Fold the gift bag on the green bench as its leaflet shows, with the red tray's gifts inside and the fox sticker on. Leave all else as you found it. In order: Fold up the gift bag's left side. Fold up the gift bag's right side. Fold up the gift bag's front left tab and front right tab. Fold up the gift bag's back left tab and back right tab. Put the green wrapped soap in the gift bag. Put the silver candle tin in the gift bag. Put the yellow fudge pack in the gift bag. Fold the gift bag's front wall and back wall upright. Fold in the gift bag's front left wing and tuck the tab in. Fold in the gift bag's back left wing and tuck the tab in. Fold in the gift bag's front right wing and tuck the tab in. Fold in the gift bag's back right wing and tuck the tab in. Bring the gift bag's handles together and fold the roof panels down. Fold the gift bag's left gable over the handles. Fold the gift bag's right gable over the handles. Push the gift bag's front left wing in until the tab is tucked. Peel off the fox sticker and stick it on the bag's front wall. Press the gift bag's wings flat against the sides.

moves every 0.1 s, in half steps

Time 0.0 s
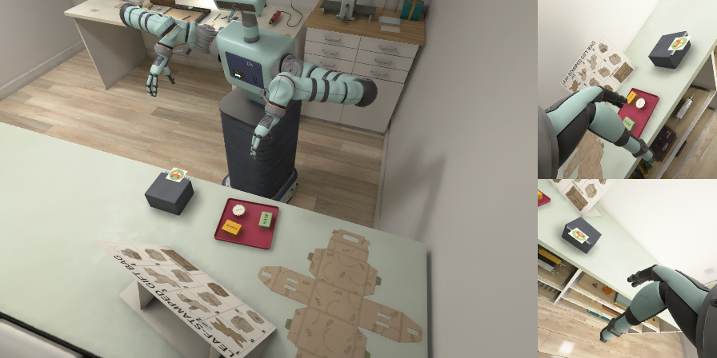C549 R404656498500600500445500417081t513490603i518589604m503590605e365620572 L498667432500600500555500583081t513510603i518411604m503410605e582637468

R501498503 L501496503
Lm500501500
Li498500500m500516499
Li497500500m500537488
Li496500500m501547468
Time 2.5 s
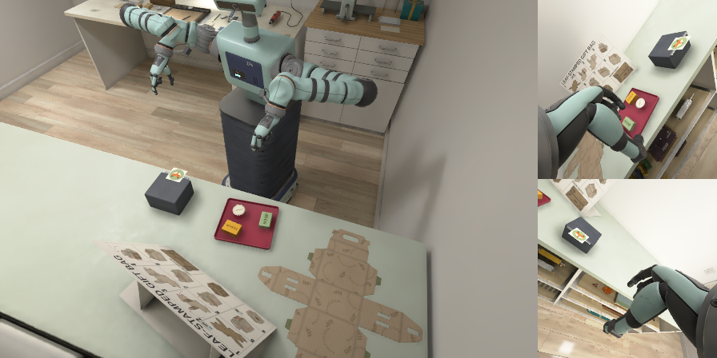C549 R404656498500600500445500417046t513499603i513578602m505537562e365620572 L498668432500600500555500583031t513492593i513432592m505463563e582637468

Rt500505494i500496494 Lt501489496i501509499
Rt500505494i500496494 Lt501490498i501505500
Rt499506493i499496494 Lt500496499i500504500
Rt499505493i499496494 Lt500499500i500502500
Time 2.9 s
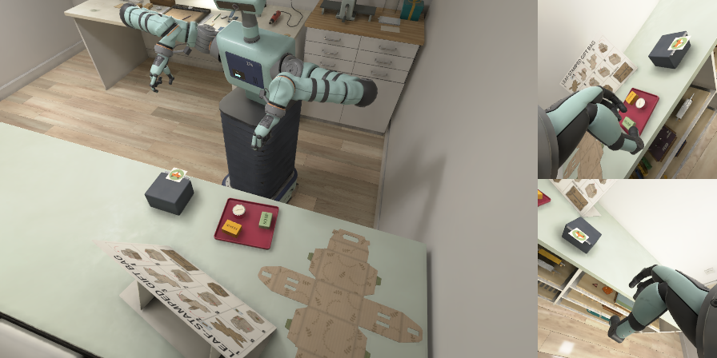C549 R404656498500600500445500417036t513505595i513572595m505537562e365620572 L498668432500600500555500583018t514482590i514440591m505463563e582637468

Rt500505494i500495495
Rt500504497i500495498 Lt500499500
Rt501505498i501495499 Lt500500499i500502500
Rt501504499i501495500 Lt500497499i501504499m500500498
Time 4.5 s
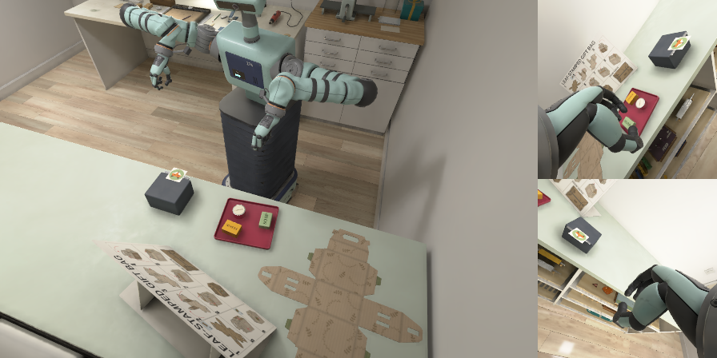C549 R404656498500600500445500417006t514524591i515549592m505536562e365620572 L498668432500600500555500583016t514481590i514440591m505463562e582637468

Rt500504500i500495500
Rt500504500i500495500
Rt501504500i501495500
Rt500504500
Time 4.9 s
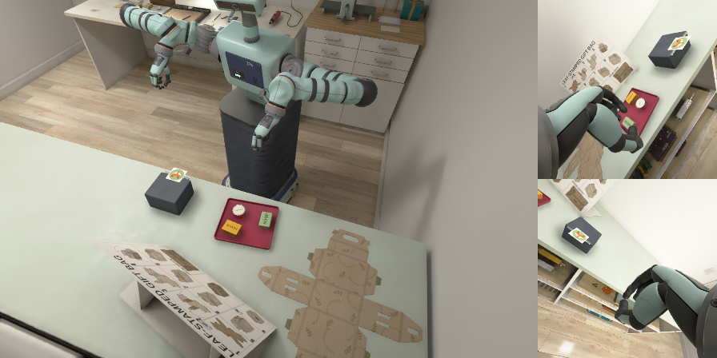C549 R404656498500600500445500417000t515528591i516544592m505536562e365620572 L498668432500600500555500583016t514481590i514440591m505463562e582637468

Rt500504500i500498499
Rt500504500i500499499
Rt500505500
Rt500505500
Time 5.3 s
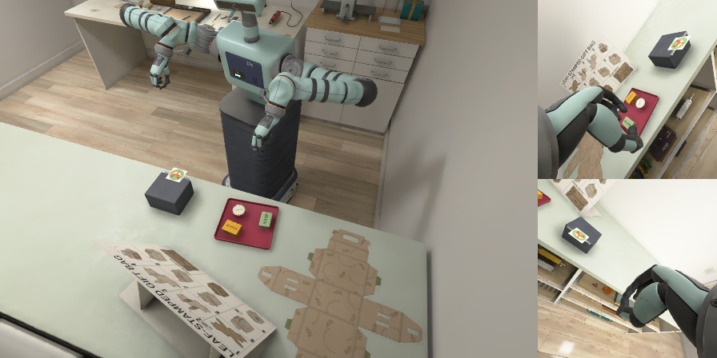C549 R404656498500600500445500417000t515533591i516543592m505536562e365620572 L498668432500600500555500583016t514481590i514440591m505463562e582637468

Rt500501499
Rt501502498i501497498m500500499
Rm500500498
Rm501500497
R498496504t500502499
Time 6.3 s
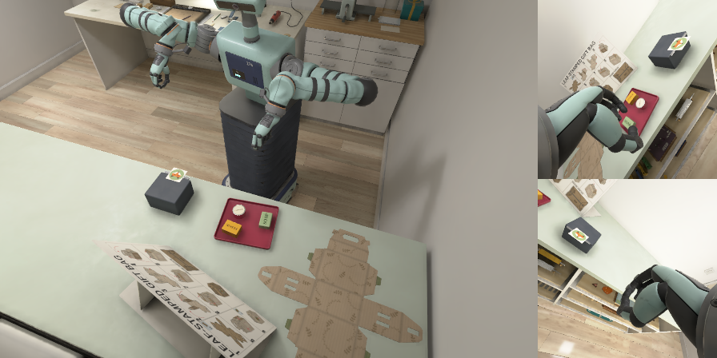C549 R404655499500600500445500417000t515533590i517542591m505537558e365619572 L498667433500600500555500583016t514481590i514440591m505463562e583637468

hold
R504498502499500497500i500498499
R512502499499500493500
R522508495498502486500t500501499e499504493
R535512491497504477500e502500490
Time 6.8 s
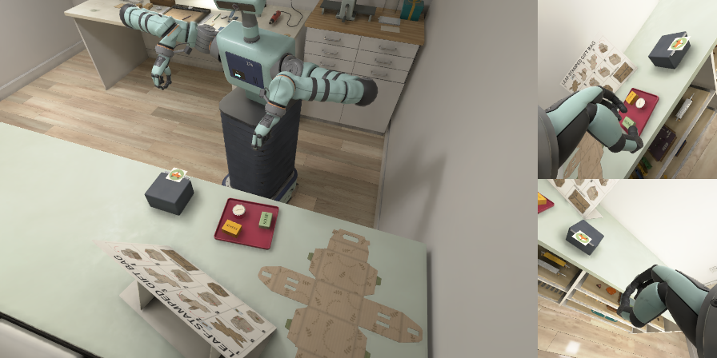C549 R407657498506600499444503417000t515533590i517542591m505536558e365620571 L498667433500600500555500583016t514481590i514440591m505463562e583637468

R549514489498506466500e500508485 L501496503
R563516487497508457500e500512480
R576518488500512447500e501512478
R586514488502516437500e502514477
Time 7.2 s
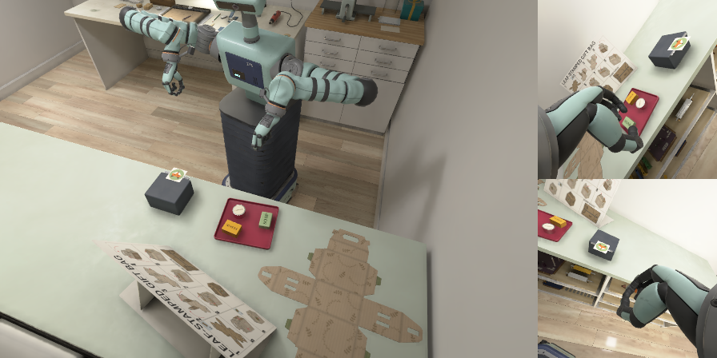C549 R421661494537593497442520421000t515533590i517542591m505536558e365621567 L498667433500600500555500583016t514481590i514440591m505463562e583637468

R596508490508522427500e502514475
R604500494517528418500e501520472
R608488494526534408500e505524469
R608478494535540402500e504524467
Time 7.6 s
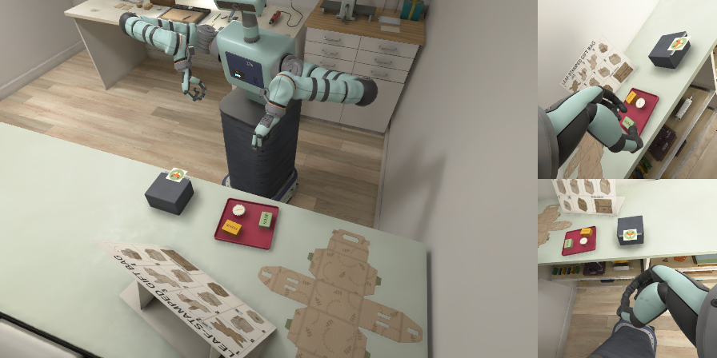C549 R446660492583556493452563438000t515533590i517542591m505536558e366625560 L498667433500600500555500583016t514481590i514440591m505463562e583637468

R601466490548546397500e507524466
R589458487562550392500e507530466
R573452478573552390500e506530468
R557452471585552389500e509534465
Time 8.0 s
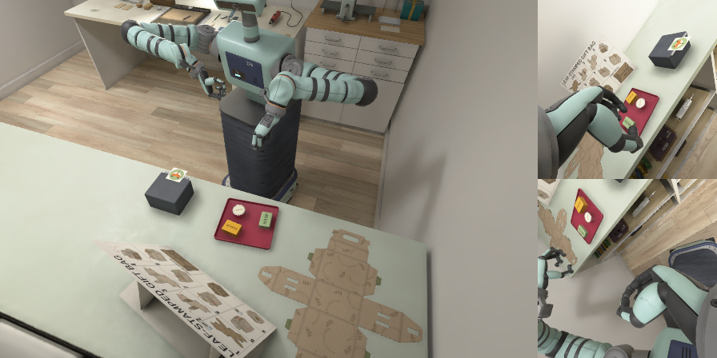C549 R466650487593489466507599487000t515533590i517542591m505536558e368629553 L498667432500600500555500583016t514481590i514440591m505463562e583637468

R539456461594552389500e509538465
R521468453600550389500e511538466
R507482446602548390500
R495498443603546393500
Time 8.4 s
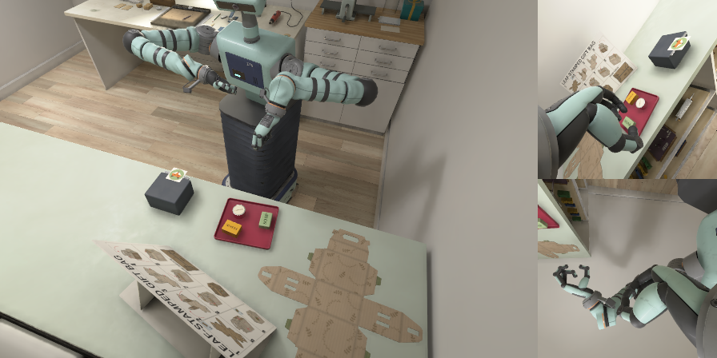C549 R471642474549472417582549531000t515533590i517542591m505536558e371635545 L498667432500600500555500583016t514481590i514440591m505463562e583637468

R485516445600544394500e513540471
R479530449594542397500e515540472
R477542454588542401500e517538472
R473554462581542407500e518534475
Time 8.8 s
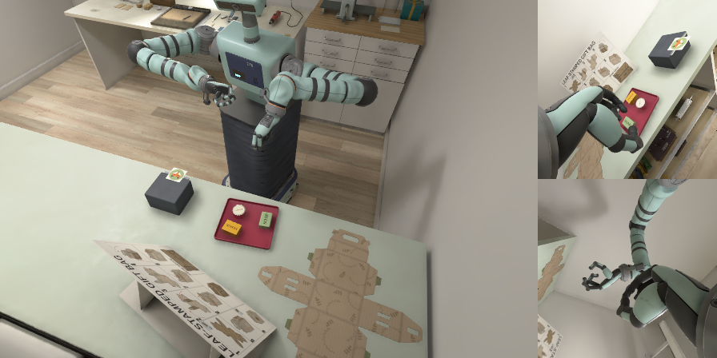C549 R465651461512520403591458503000t515533590i517542591m505536558e375643539 L498667433500600500555500583016t514481590i514440591m505463562e583637468

R474558471571542415500e516530479
R476560480562542425500e515528481
R479560488554540434500e517526481
R480556495545538443500e515522485
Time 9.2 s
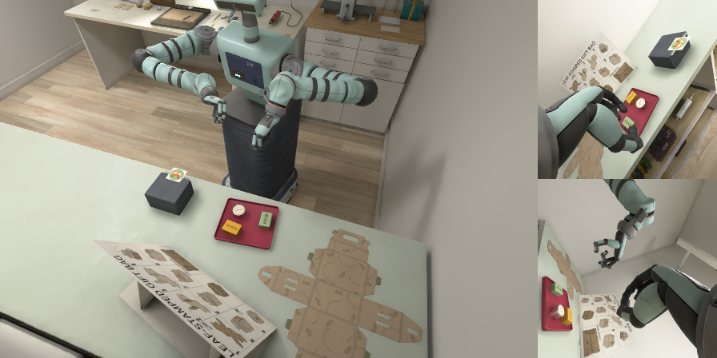C549 R460666456508559420547427451000t515533590i517542591m505536558e378649534 L498667433500600500555500583016t514481590i514440591m505463562e583637468

R480550500536534453500e512518488
R484540502530530463500e511514490
R488532503524526471500e511512490
R491524505516520479500e508508493
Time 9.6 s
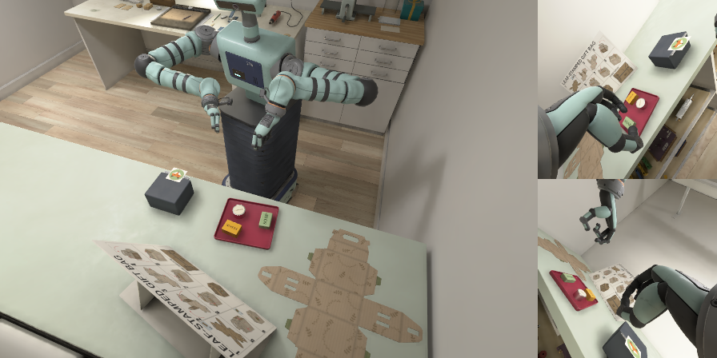C549 R457676456512574434510433427000t515533590i517542591m505536558e381653532 L498667432500600500555500583016t514481590i514440591m505463562e583636468

R495516506510512487500e504506495
R498504505505506494500
hold
hold
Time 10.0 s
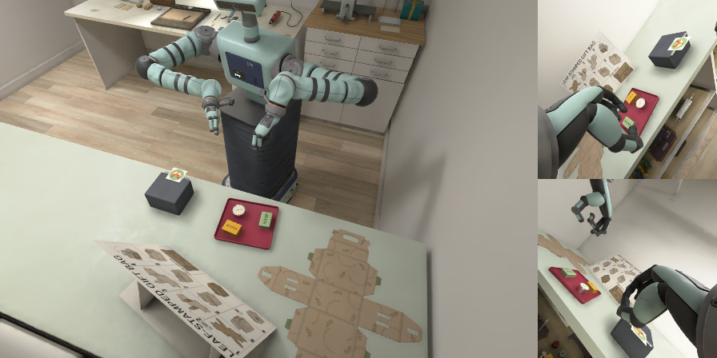C549 R456679457513577437501436423000t515533590i517542591m505536558e381654532 L498667433500600500555500583016t514481590i514440591m505463562e583637468

hold
L496498498
L489498484502502505500
L478500462506502511500e480528476
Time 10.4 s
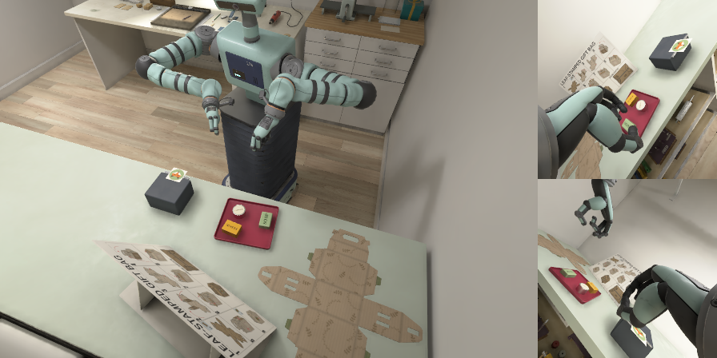C549 R456679457513576437502436423000t515533590i517542591m505536558e381654532 L496667429497600502556500583016t514481590i514440591m505463562e582638467

L465508441511504514500e466538463
R499498502 L449518423512506516500e447548452
L433530411511508516500e430550447
L416542408508512512500e411546445
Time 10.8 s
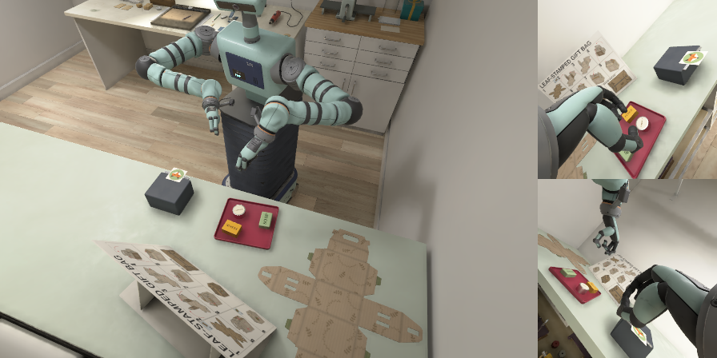C549 R456679457513576437502436423000t515533590i517542591m505536558e381654532 L483673411487598513561498579016t514481590i514440591m505463562e570648457

L403552413505514509500e394538448
L396558425499514502500e382528456
L394556437491516496500e376514464
L398548450486516492500e375502475
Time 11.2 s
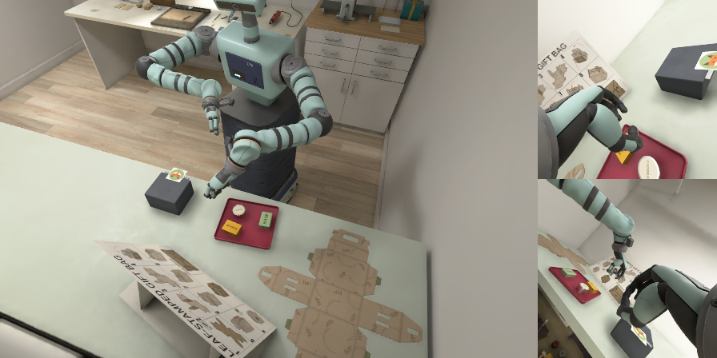C549 R456679457513577437502436423000t515533590i517542591m505536558e381654532 L460687395489598514570497571016t514481590i514440591m505463562e545653448

L411534460483514488500e385496488
L428520470480512487500e402490498
L445508480481510489500e422490502
L466500489485506493500e446492504
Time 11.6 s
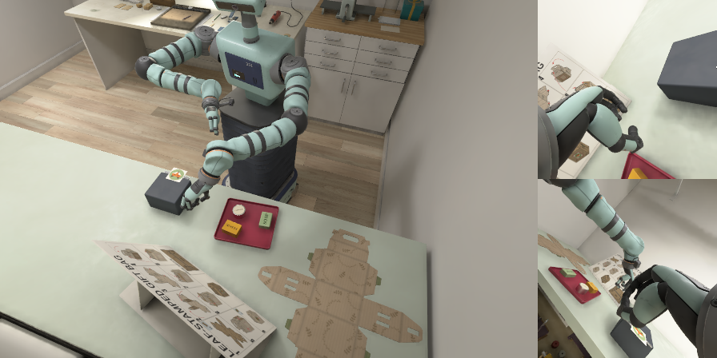C549 R456679457513576437502436423000t515533590i517542591m505536558e381654531 L446691388499600503576499565016t514481590i514440591m505463562e524651446

L485498495491502496500
L496496500
hold
hold
hold
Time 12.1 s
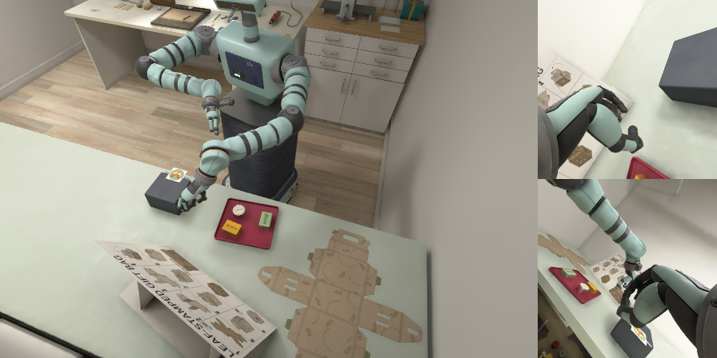C549 R456679457513576437502436423000t515533590i517542591m505536558e381654532 L445691387500600500576500564016t514481590i514440591m505463562e521650447

B502501502
B507503509
B516507519
B525511530
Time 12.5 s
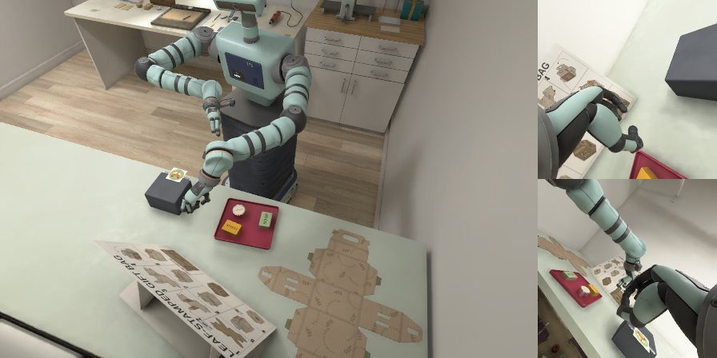C549 R459678453515576437504436424000t515533590i517542591m505536558e382654524 L449690383500600500574500567016t514481590i514440591m505463562e524650444

B533515540
L502502495 B540519549
B546522556
B550524561
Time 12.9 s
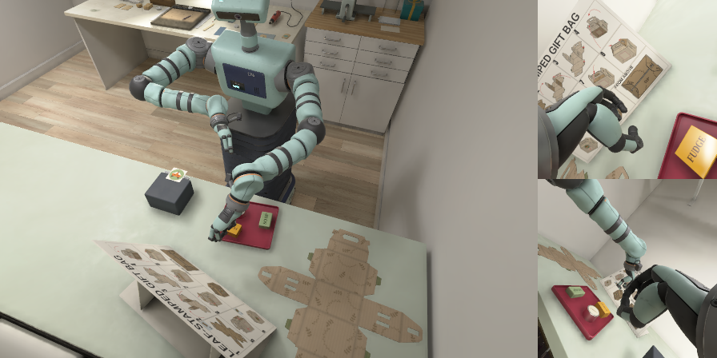C549 R474679429524576440515436425000t515533590i517542591m505536558e388654490 L475691359500600500564500577016t514481590i514440591m505463562e540651431

B553526565
B555527568
B556527569
B555527567
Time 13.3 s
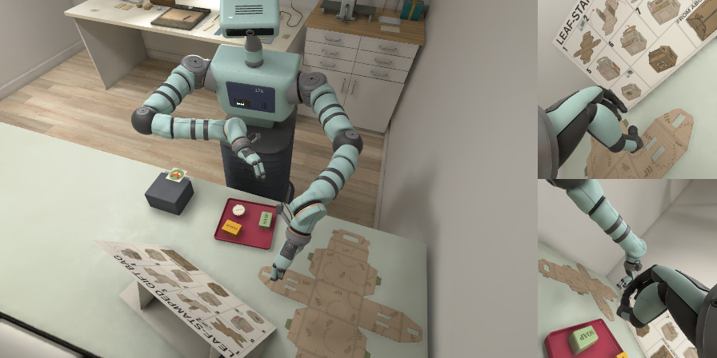C549 R502679401536576446531436429000t515533590i517542591m505536558e405654442 L518691332500600500546500589016t514481590i514440591m505463562e567650416

B552526564
B548523560
B544521554
B538518546
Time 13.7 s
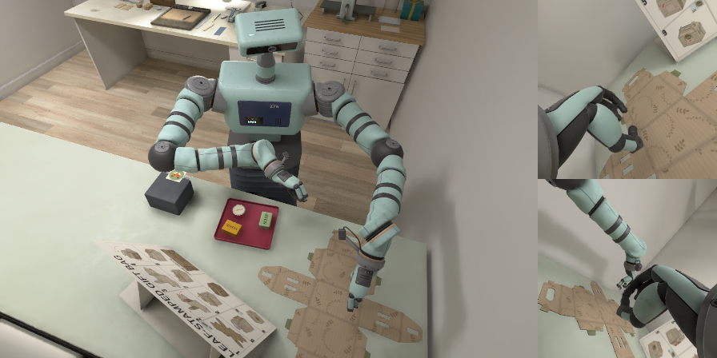C549 R532679381545577454543436436000t515533590i517542591m505536558e429653403 L561691317500600500529500596016t514481590i514440591m505463562e593650409

B531514537
B523510528
B514506518
hold
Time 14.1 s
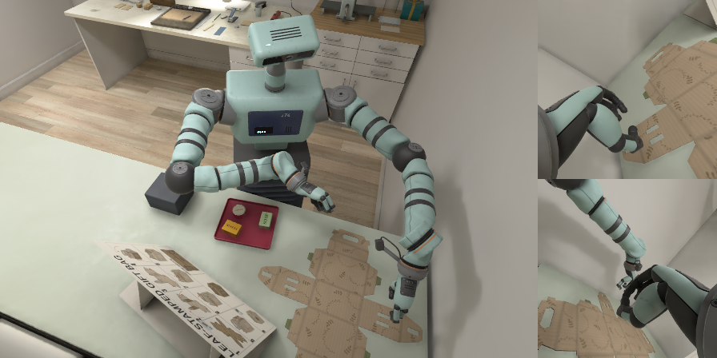C549 R548679374549577458549436440000t514533590i517542591m505536558e442653387 L582692312500600501520500598016t514481590i514440591m505463562e606650407

hold
hold
hold
hold
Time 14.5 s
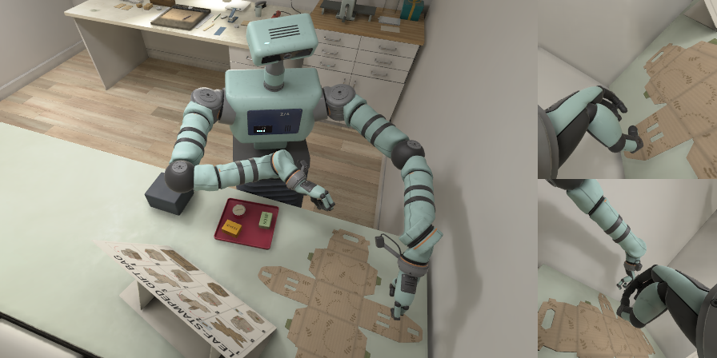C549 R547679375549576458549436441000t515533590i517542591m505536558e443654387 L581691313500600500520500598016t514481590i514440591m505463562e605650407

hold
hold
hold
hold
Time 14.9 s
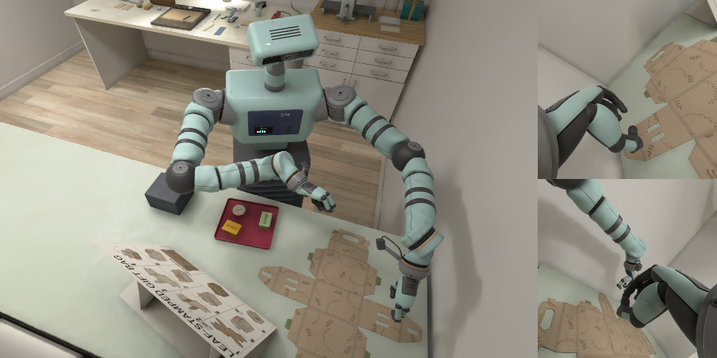C549 R547679374549576458549436441000t515533590i517542591m505536558e443654387 L582691312500600500520500598016t514481590i514440591m505463562e605650407

hold
hold
R499496502 L498494504
R499494502e500504496 Le500508496
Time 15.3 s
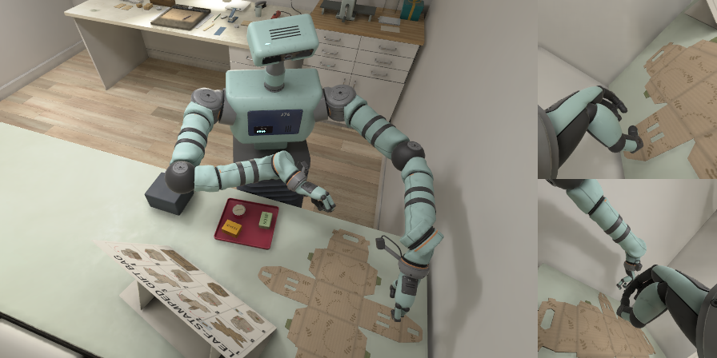C549 R547679374549576458549436441000t515533590i517542591m505536558e443653387 L582691312500600500520500598016t514481590i514440591m505463562e605650407

R498494504e500510489 Le503514493
Re501516487 L497494503e507518490
R497494501e502516486 Le509520491
Re503518484 Le509524489
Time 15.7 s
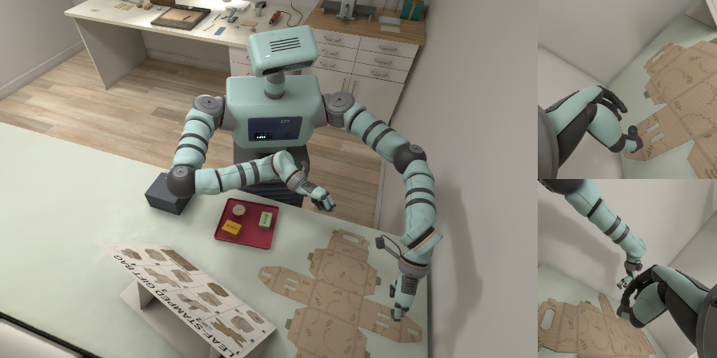C549 R547679374549577458549436441000t514533590i517542591m505536558e443656384 L581691313500600500520500598016t514481590i514440591m505463562e608654406

Re504520482 Le509526489
Re506520483 Le509526489
Re506518483 L498494504e508526488
Re505518485 Le506524487
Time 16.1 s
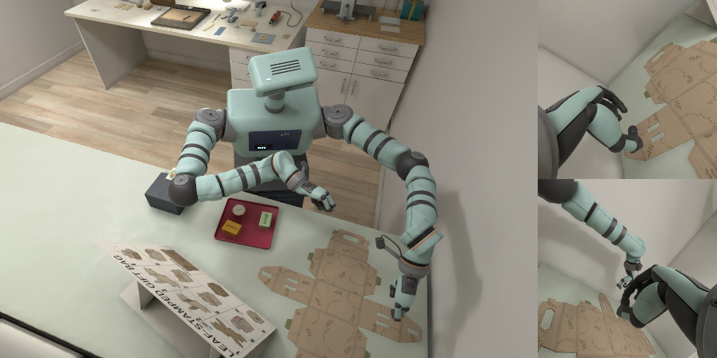C549 R547679374549577458549436441000t514533590i517542591m505536558e444661380 L582691313500600500520500598016t514481590i514440591m505463562e611659404

R498496504e504518486 L498496504e503522488
R499498502e502514490 Le499520488
Re501512494 L498498504e496516489
hold
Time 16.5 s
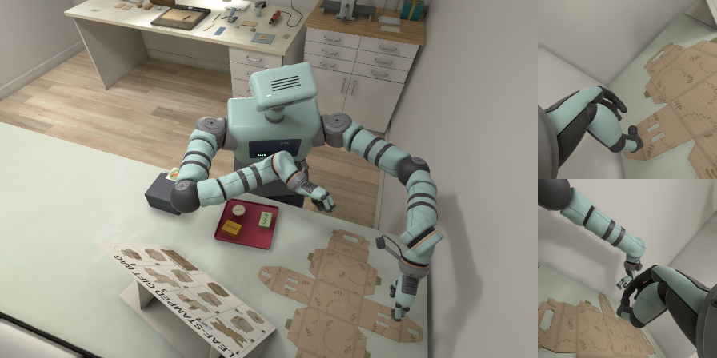C549 R547679374549576458549436441000t514533590i517542591m505536558e446663378 L582691313500600500520500598016t514481590i514440591m505463562e613663403

L497498503
hold
hold
hold
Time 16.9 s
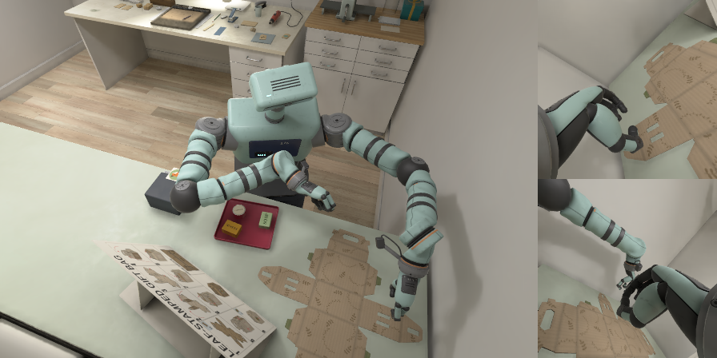C549 R547679374549576458549436441000t515533590i517542591m505536558e446663378 L582691313500600500520500598016t514481590i514440591m505463562e613663403

R498506505501502503500 L499502497
R493536525511516514500 L504518477
R490568542519530526500e566496499 L505536459
R491580540520530529500e570500501 L505544460
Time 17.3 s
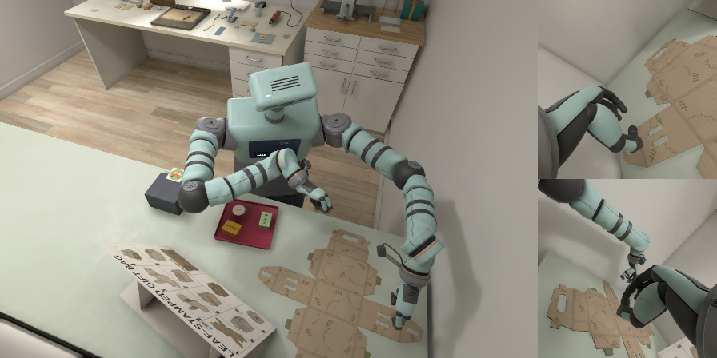C549 R546687379536584459547446430000t514533590i517542591m505536558e453663377 L582695307500600501520499598016t514481590i514440591m505463562e608666399

R492578527515524524500e556508503 L503546473
R492568507509516515500 L501542487
R494558493504508506500 L499538497
R497554483 L497538501
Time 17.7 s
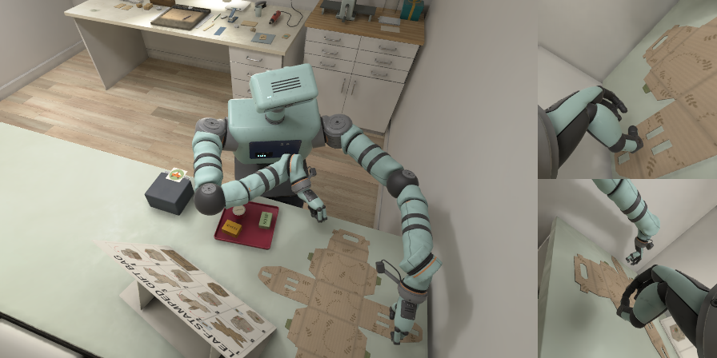C549 R545704381521590463544457421000t515533590i517542591m505536558e461668378 L583706303500600500520500598016t514481590i514440591m505463562e605671397

R497548481 L497536503
R498528490 L497520503
R498508499 L498504504
hold
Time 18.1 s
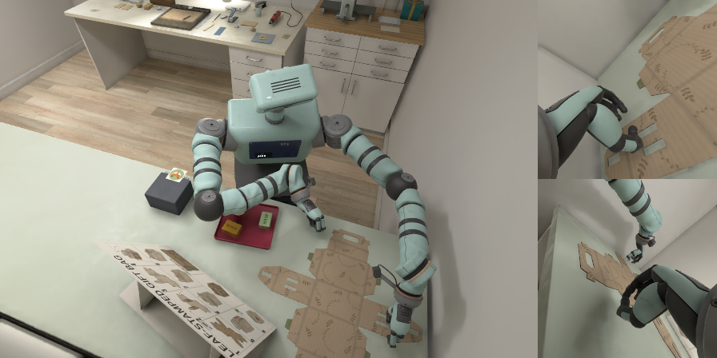C549 R544711378521591463544458421000t515533590i517542591m505536558e460673377 L583711303500600500520500598016t514481590i514440591m505463562e606674397

R498496504
hold
hold
R499502502 L497516503
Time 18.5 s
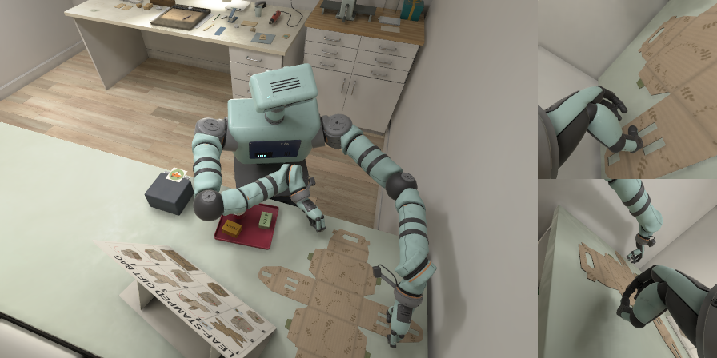C549 R544711378521591463544457421000t515533590i517542591m505536558e460673377 L583712303500600500520500598016t514481590i514440591m505463562e606674397

R499506502502500501500 L497534503
R499508502 L497530503
R499508502 L498518504
L498506504
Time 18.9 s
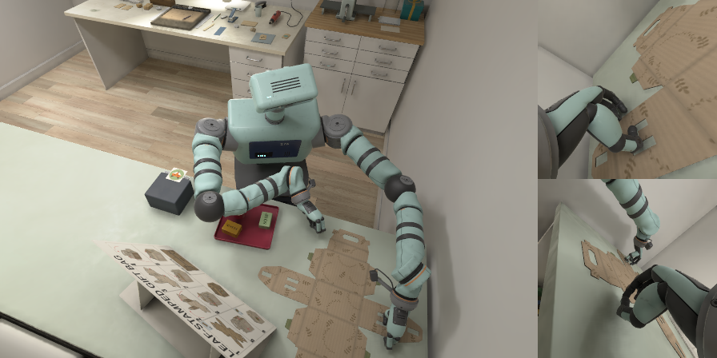C549 R545713378520591464544458420000t514533590i517542591m505536558e460675377 L583718303500600500520500598016t514480590i514440591m505463562e606677397

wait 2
Lt501501501
Lt501498501i500502500
Lt501496501i500505500
hold
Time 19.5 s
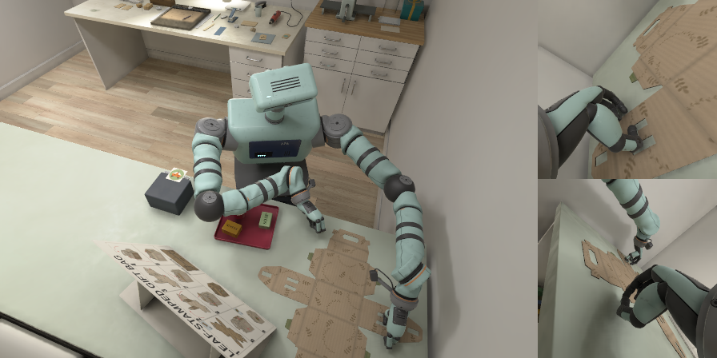C549 R545713378520591464544458420000t514533590i517542591m505536558e460675377 L583718303500600500520500598015t514480590i514442591m505463562e606677397

Li501505501
Lt501497500i500499500
L498502504t500501500i500501500
Lt500498499i500504499m500500499
